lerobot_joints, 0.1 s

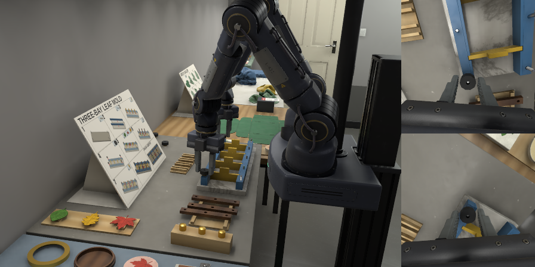R joints -22 35 -38 123 2 25 43, 370 -257 69, 0 0 -100, -82 -57 0, 36. L joints -8 38 7 120 -44 35 -55, 378 123 70, 0 0 -100, -96 29 0, 36. Torso joints 590. Base. Camera 191 1263 570, 17 -94 -31, -98 -19 3
{"right_j1.pos": -22.0, "right_j2.pos": 34.9, "right_j3.pos": -38.2, "right_j4.pos": 122.8, "right_j5.pos": 2.3, "right_j6.pos": 24.7, "right_j7.pos": 43.2, "right_grip.pos": 32, "left_j1.pos": -7.8, "left_j2.pos": 38.3, "left_j3.pos": 6.6, "left_j4.pos": 119.9, "left_j5.pos": -43.9, "left_j6.pos": 35.1, "left_j7.pos": -54.6, "left_grip.pos": 33, "t1.pos": 589.6, "forward.pos": 0.0, "left.pos": 0.0, "turn_left.pos": 0.0}

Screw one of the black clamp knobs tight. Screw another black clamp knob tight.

{"right_j1.pos": -16.1, "right_j2.pos": 32.6, "right_j3.pos": -30.8, "right_j4.pos": 122.7, "right_j5.pos": -8.9, "right_j6.pos": 25.0, "right_j7.pos": 22.3, "right_grip.pos": 32, "left_j1.pos": -13.4, "left_j2.pos": 38.1, "left_j3.pos": -0.2, "left_j4.pos": 120.0, "left_j5.pos": -37.9, "left_j6.pos": 32.4, "left_j7.pos": -30.9, "left_grip.pos": 33, "t1.pos": 589.6, "forward.pos": -0.1, "left.pos": -0.1, "turn_left.pos": 0.0}
